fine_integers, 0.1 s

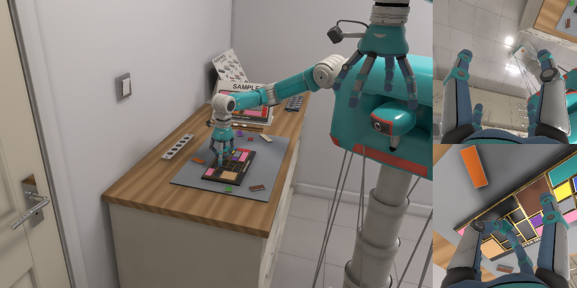R 271 -550 62, 0 0 -100, -64 76 0, 13, tips 0 -14 122, 76 0 122, 0 12 122, -76 0 122. L 480 58 501, 0 0 -100, 0 -100 0, 126, tips 0 73 123, 73 0 123, 0 -73 123, -73 0 123. Base. Camera 1135 318 695, -62 -65 -43, -73 69 2
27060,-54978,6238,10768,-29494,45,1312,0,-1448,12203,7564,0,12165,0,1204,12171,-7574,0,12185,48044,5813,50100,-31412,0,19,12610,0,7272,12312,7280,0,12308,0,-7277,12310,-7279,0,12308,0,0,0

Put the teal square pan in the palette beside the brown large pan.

24825,-55496,5590,8516,-30178,7,0,0,-901,11943,7568,0,12189,0,421,11754,-7561,0,12194,48040,5811,50107,-31414,5,2,12610,0,7273,12311,7280,0,12308,0,-7278,12309,-7280,0,12308,-3,-4,-1
